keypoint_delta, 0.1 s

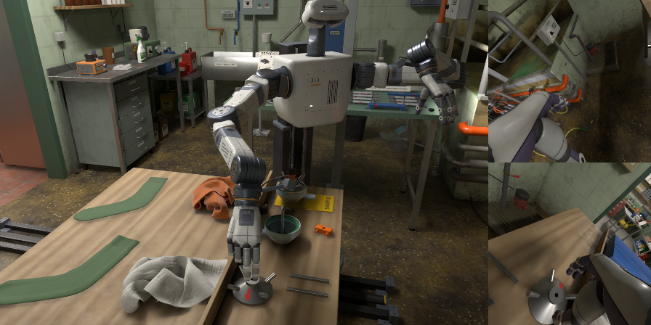R 10 577 699, 0 100 0, -7 0 -100, 65, tips 15 7 124, 23 86 125, 6 87 125, -10 40 66, -21 39 59. L 623 377 1199, 0 100 0, -35 0 94, 96, tips 15 12 123, 21 -106 124, 4 -106 125, -13 -107 122, -28 -104 102. Base. Camera 662, -1 41 91, 100 2 0

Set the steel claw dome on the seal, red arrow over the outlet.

R500526500499499493500499508t500504500i500495500m500495500r500500500l500500500 L500500500
